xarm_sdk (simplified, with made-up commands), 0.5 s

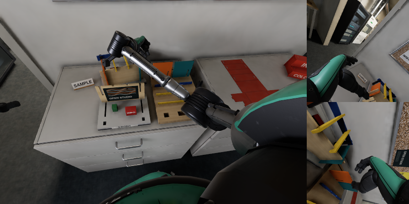R 602 -262 916, -11 -65 -75, 97 -24 7, 33, tips 15 23 124, 23 71 125, 6 70 125, -10 40 66, -21 39 59. L 460 220 1027, 65 -70 -31, -71 -70 10, 96, tips 15 12 123, 21 -106 124, 4 -106 125, -13 -107 122, -28 -104 102. Base. Head -26 50. Camera 109 -34 1318, 51 -29 -81, -44 -90 4
right.set_servo_cartesian([602.1, -261.7, 915.9, 174.4, 41.3, 72.2])
right.set_gripper_position(289)
right.move_thumb(14.9, 22.9, 124.4)
right.move_index(23.4, 70.7, 125.3)
right.move_middle(6.0, 70.4, 124.8)
right.move_ring(-9.8, 40.4, 65.8)
right.move_little(-21.5, 38.8, 59.5)
left.set_servo_cartesian([460.3, 220.4, 1026.5, 162.7, -70.8, -28.8])
left.set_gripper_position(850)
left.move_thumb(15.0, 12.0, 123.1)
left.move_index(21.1, -105.7, 124.2)
left.move_middle(4.0, -106.2, 125.3)
left.move_ring(-12.6, -106.9, 121.5)
left.move_little(-28.1, -104.4, 102.2)
base.move(0.0, 0.0, 0.0)
head.move(-26.2, 49.7)

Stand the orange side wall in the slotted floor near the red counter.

right.set_servo_cartesian([615.5, -337.1, 881.5, 174.5, 43.9, 72.6])
right.set_gripper_position(285)
right.move_thumb(14.8, 23.1, 124.4)
right.move_index(23.4, 70.0, 125.2)
right.move_middle(6.0, 70.4, 124.9)
right.move_ring(-9.9, 40.1, 66.1)
right.move_little(-21.2, 38.8, 59.6)
left.set_servo_cartesian([460.1, 220.1, 1026.1, 162.6, -70.8, -28.8])
base.move(0.0, -0.1, 0.0)
